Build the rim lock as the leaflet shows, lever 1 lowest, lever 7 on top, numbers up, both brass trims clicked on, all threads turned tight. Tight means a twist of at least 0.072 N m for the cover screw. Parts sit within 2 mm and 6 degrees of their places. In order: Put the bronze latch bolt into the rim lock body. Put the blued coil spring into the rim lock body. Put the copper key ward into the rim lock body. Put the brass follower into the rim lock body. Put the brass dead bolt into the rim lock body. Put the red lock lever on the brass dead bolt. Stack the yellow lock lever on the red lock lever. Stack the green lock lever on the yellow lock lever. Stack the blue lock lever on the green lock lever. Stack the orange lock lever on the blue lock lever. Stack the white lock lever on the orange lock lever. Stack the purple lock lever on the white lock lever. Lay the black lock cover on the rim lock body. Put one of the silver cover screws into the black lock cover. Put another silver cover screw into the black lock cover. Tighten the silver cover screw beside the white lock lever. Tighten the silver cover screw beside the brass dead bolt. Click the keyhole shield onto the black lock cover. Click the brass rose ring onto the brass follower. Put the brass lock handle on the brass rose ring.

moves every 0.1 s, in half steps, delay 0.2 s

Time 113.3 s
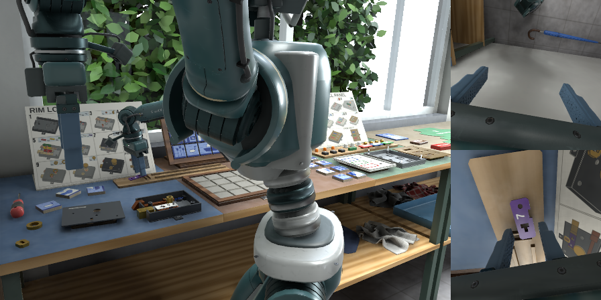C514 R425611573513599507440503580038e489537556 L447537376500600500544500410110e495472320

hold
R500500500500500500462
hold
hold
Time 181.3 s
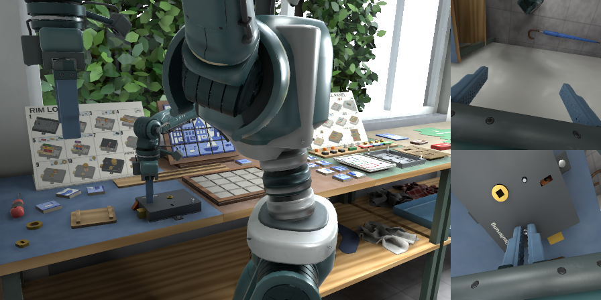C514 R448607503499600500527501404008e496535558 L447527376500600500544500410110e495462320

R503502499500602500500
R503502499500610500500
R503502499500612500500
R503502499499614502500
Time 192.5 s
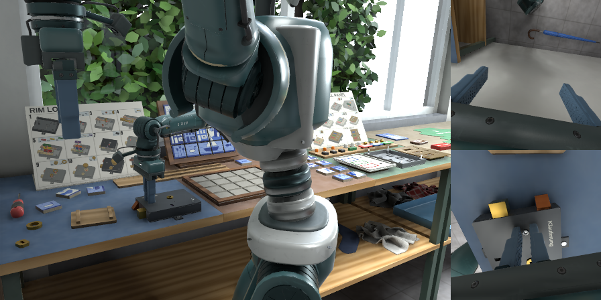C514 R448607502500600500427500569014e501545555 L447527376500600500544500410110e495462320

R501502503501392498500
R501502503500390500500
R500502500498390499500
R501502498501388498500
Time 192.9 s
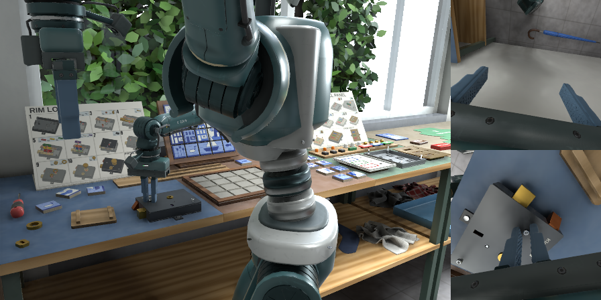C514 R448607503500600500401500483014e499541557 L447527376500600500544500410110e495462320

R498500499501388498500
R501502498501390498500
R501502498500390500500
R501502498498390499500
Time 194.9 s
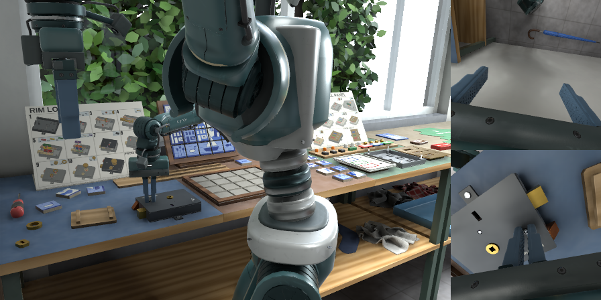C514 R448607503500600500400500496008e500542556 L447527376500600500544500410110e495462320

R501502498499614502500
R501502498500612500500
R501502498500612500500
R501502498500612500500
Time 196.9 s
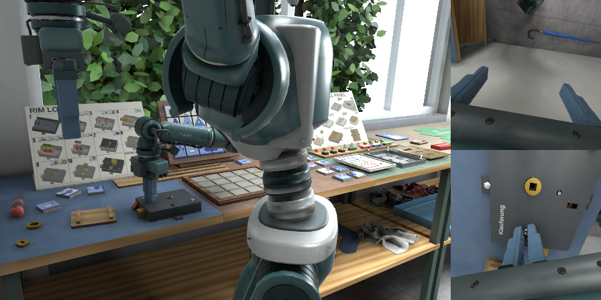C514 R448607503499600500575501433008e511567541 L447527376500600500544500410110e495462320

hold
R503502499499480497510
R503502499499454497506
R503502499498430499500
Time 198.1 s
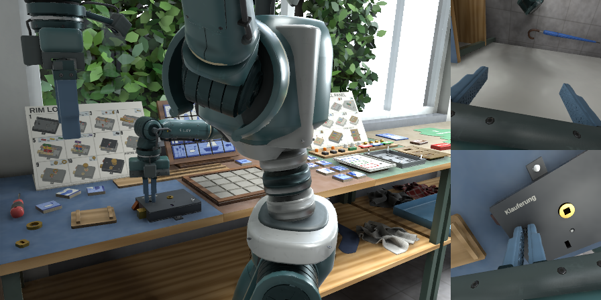C514 R448607502500600499595501532008e508558549 L447527376500600500544500410110e495462320

R502502501500590500500
R502502501500600500500
R502502501501598498500
R502502501501584498500
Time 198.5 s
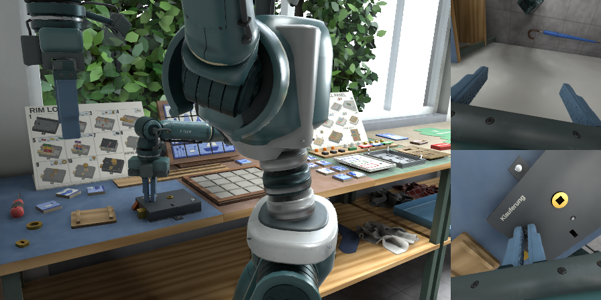C514 R448607502499600500596501472008e510563545 L447527376500600500544500410110e495462320

R502502501500562500500
R503502499500536500500
hold
hold
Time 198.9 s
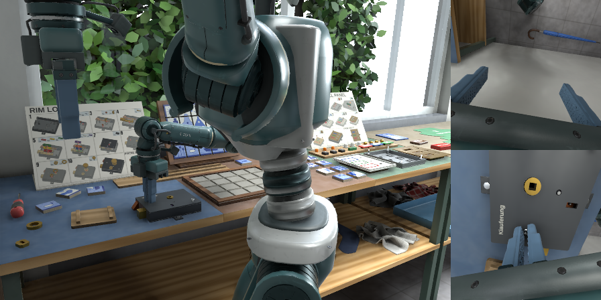C514 R448607503499600500574501433008e511567541 L447527376500600500544500410110e495462320

R503502499498502499510
R503502499498502499506
hold
hold
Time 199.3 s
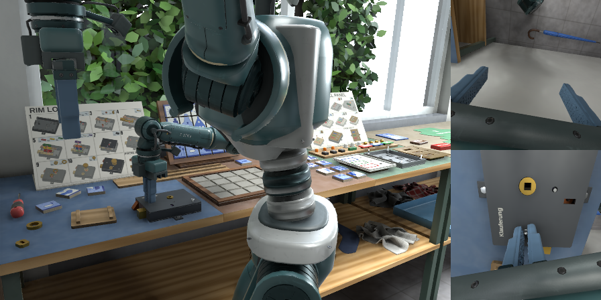C514 R448607503499600500573500432017e511567541 L447527376500600500544500410110e495462320

hold
hold
R499488502
R499474502502498501500
R502472501502480501500
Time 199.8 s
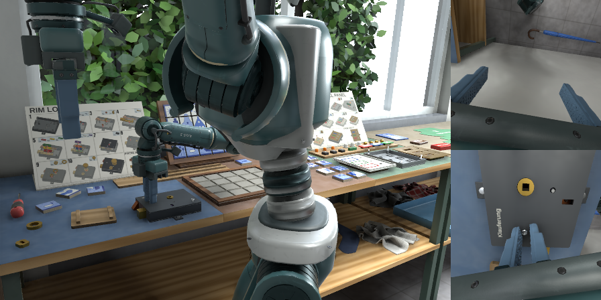C514 R448607502500600500573500432014e511567541 L447527376500600500544500410110e495462320

R508482502500456500500
R512490503500430500500
R516498503500412500500
R517500501500404500500
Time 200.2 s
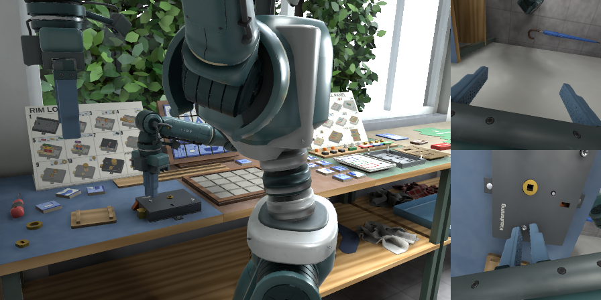C514 R449602503499600500587501450014e510563545 L447527376500600500544500410110e495462320

R520500500499402497500
R519498502499402497500
R519500502500402500500
R519500502500400500500
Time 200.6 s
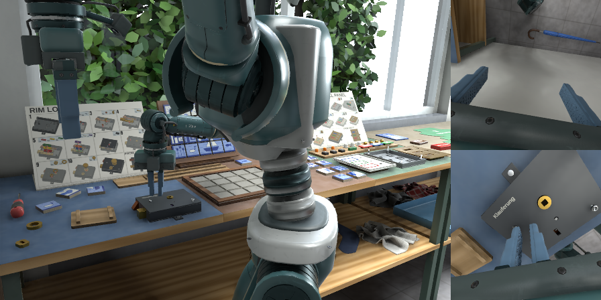C514 R454602503500600500598500521014e511556551 L447527376500600500544500410110e495462320

R519500502500398500500
R517500501500400500500
R519500502500400500500
R519500502501400498500
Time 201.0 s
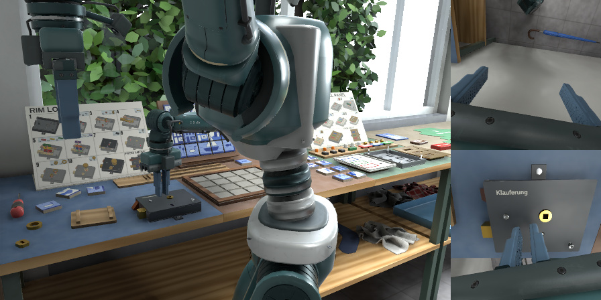C514 R458602503500600500557500582014e512551556 L447527376500600500544500410110e495462320

R519500502499398497500
R519500502499400497500
R519500502500400500500
R519500502500400500500
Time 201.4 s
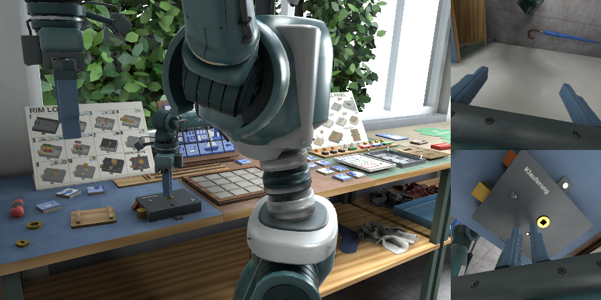C514 R462602504501600500484500599014e513546559 L447527376500600500544500410110e495462320

R519500502500398500500
R519500502500400500500
R519500502501400498500
R519500502501402498500
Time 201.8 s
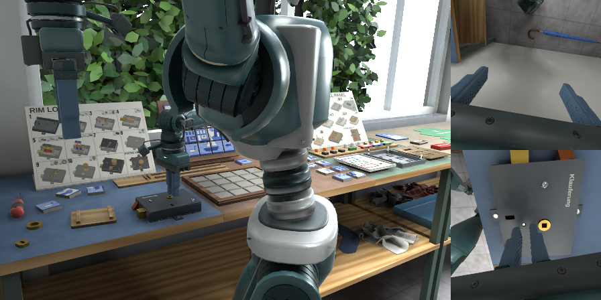C514 R466602504500600500421500561014e515541562 L447527376500600500544500410110e495462320

R519500502499402497500
R519500502498400499500
R519500502500400500500
R518500504500400500500
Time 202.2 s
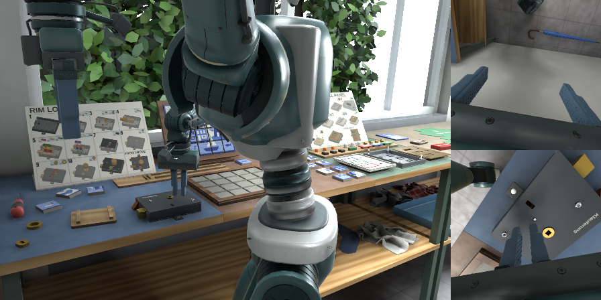C514 R470602505500600500400500491014e516537563 L447527376500600500544500410110e495462320

R517500501501400498500
R519500502501398498500
R519500502500400500500
R520500500500404500500
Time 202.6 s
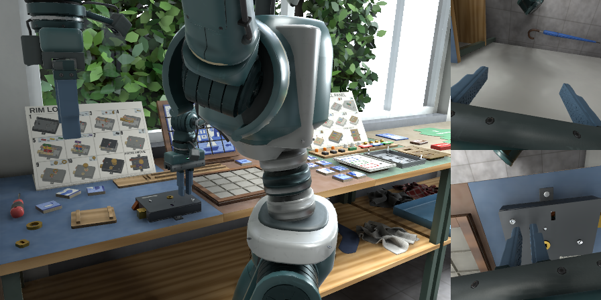C514 R474602505500600501434500425014e518534565 L447527376500600500544500410110e495462320

R517500501501410498500
R513502502501428498500e500486504
R508506502500450500500
R504504502500474500500
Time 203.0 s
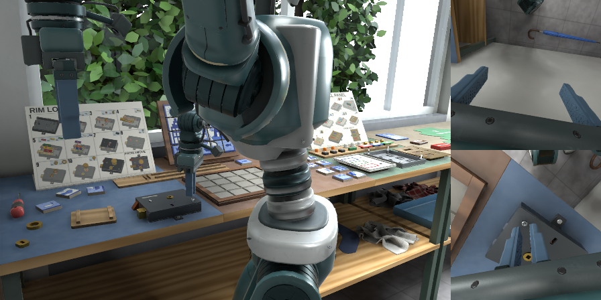C514 R478602505500600500498500400014e520531566 L447527376500600500544500410110e495462320

hold
hold
hold
R499508497500464500500
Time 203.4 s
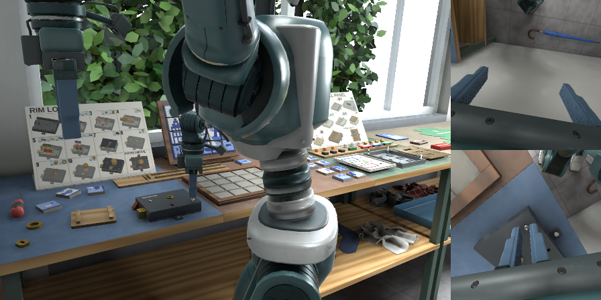C514 R479603505500600500515500401014e520530566 L447527376500600500544500410110e495462320

R499516497500426500500
R498518499500412500500
R498516499500418500500
R501510498501448498500
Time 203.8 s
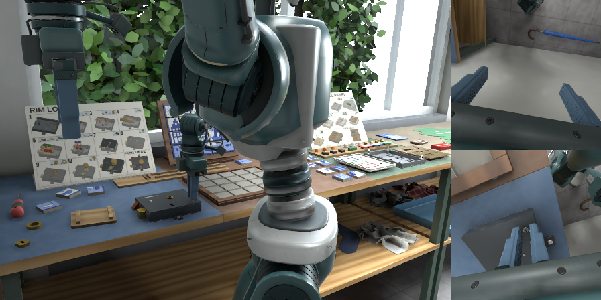C514 R479606505499600500562500421014e519531566 L447527376500600500544500410110e495462320

R501502498501482498486
R500500500500498500500
hold
hold
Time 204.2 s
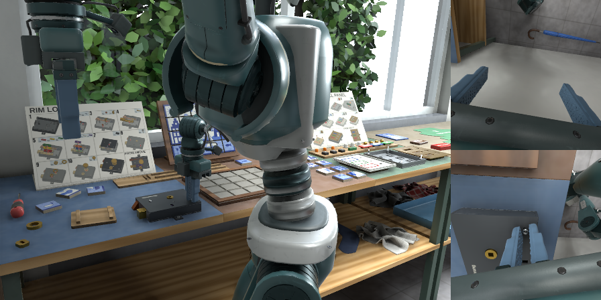C514 R479607505500600500573500432009e518531566 L447527376500600500544500410110e495462320

R500500500500504500500
R500500500500526500500
R500502500500552500500
R500502500500580500500
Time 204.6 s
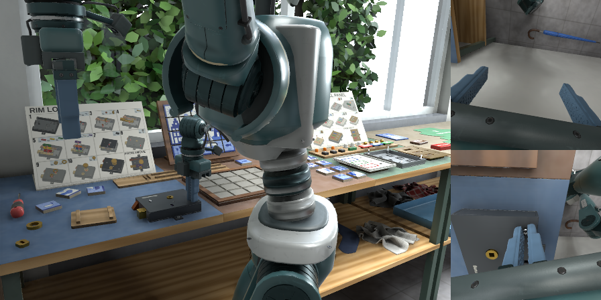C514 R479607505500600500567500426008e518531566 L447527376500600500544500410110e495462320

R500502500499598502500
R500502500499606502500
R501502498500610500500
R501502498500610500500e501508498
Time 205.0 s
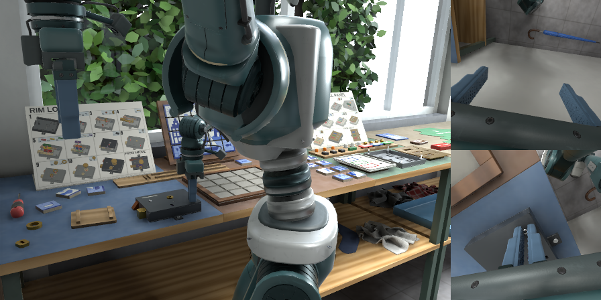C514 R479607505499600500505500400008e520533565 L447527376500600500544500410110e495462320

R501502498499612502500
R501502498499610502500
R501502498499608502500
R502504496499608502500
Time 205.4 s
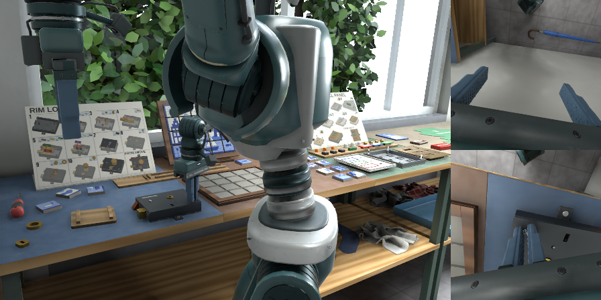C514 R479607505500600501422501437008e521535565 L447527376500600500544500410110e495462320

R500502496499610502500
R500502496497612501500
R500502496497610501500
R500502496499610502500
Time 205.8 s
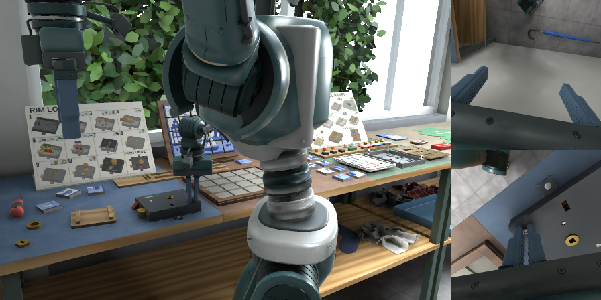C514 R479607505501600501400501504008e523538564 L447527376500600500544500410110e495462320

R497502496499610502500
R497502496498608504500e508508497
R497502496500610504500
R497502496499610502500
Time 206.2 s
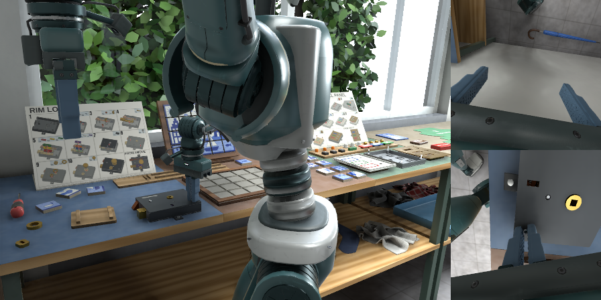C514 R479607505501600500443500582008e525540563 L448527376500600500544500410110e495462320

R497502496499610502500
R496502498499612502500
R496502498499610502500
R496502498501610503500
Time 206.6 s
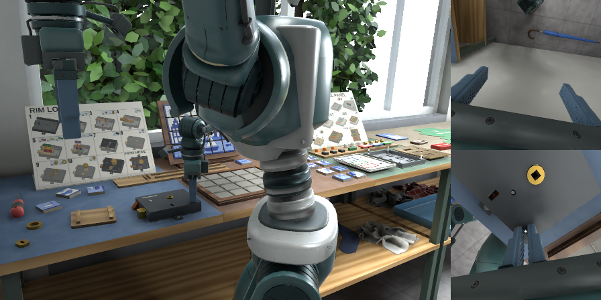C514 R479607505501600500513500599008e527543562 L448527376500600500544500410110e495462320

R496502498501610503500e509512495
R496502498501610503500
R497502501499608502500
R497502501499610502500
